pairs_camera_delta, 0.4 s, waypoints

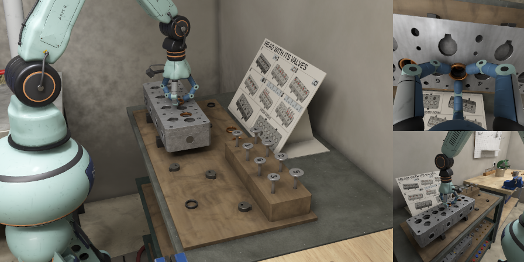R -60 -97 1409, 3 89 45, 15 -45 88, 32, tips 0 -24 132, 21 11 132, -21 11 132. Base. Camera 681, -4 -89 -45

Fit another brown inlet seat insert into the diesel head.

position x=+0 y=+5 z=+3 rotation rx=+0.0 ry=+0.0 rz=-0.1 grip=-14 thumb thumb_x=+0 thumb_y=+10 thumb_z=-6 index index_x=-12 index_y=-8 index_z=-8 middle middle_x=+13 middle_y=-7 middle_z=-8 | base forward=+0 left=+0 turn_left=+0.0
